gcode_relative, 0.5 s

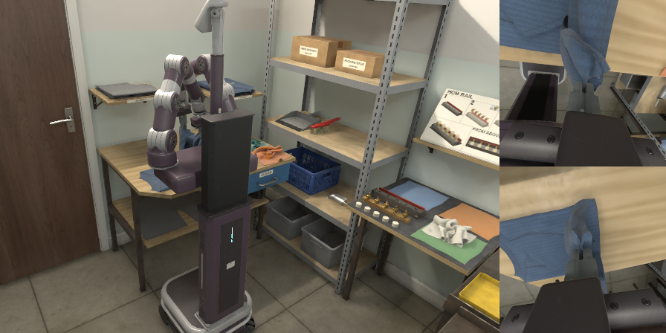R 468 -142 1050, 0 -10 -99, 0 -99 10, 3. L 265 -145 1050, 1 -18 -98, -1 -98 18, 4. Base. Camera -1248 815 1744, 69 -59 -43, -63 -78 6

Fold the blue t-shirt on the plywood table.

T1 G91 G1 X-0.1 Y3.4 Z0.7 A-0.1 B0.0 C0.0 S0.0
T2 G91 G1 X0.1 Y4.0 Z0.7 A-0.1 B0.0 C0.0 S5.8
M100 (base) 0.0 -21.0 0.0
